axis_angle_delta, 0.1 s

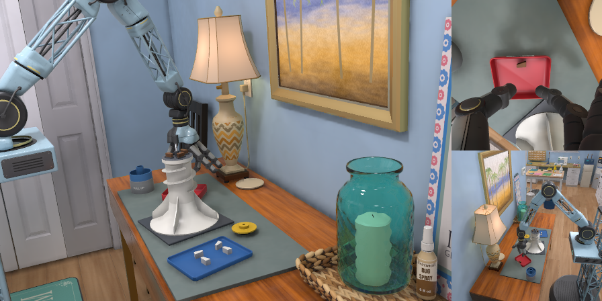R 647 5 878, 1 0 -100, 68 -74 1, 34, tips 0 -31 175, 30 124 158, 0 26 177, -30 124 158. Camera -22 -1596 1414, 45 85 -26, 87 -49 -8

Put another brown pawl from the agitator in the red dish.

position: -1.6 -4.1 4.8; rotation: 0.00 0.06 -1.00 7.4; gripper: 3.1; thumb: 0.0 0.1 0.0; index: 0.0 0.1 0.0; middle: 0.0 -0.1 0.0; ring: 0.0 0.0 -0.1
